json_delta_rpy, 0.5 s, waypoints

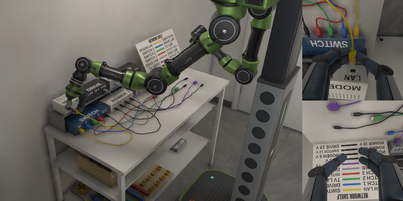R 497 -277 970, 44 0 -90, -1 100 0, 25, tips 0 -21 146, 12 20 146, -12 21 147. L 656 514 913, 8 -6 -99, 9 99 -6, 10, tips 0 14 145, 12 -14 146, -12 -13 147. Base. Camera -380 1381 1764, 49 -71 -51, -81 -58 3

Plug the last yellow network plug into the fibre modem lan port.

{"right": {"position": {"x": -0.1, "y": -0.6, "z": -0.1}, "rotation": {"roll": 0.3, "pitch": 0.0, "yaw": -0.2}, "thumb": {"thumb_x": 0.0, "thumb_y": 0.3, "thumb_z": 0.1}, "index": {"index_x": 0.0, "index_y": 0.1, "index_z": 0.1}, "middle": {"middle_x": 0.0, "middle_y": -0.3, "middle_z": -0.1}}, "left": {"position": {"x": 12.8, "y": 1.8, "z": -0.2}, "grip": 0.00, "thumb": {"thumb_x": 0.0, "thumb_y": -12.3, "thumb_z": -5.1}, "index": {"index_x": 0.0, "index_y": 12.0, "index_z": -4.9}, "middle": {"middle_x": 0.0, "middle_y": 11.3, "middle_z": -4.9}}, "base": {"forward": 0.0, "left": -0.3, "turn_left": 0.0}}
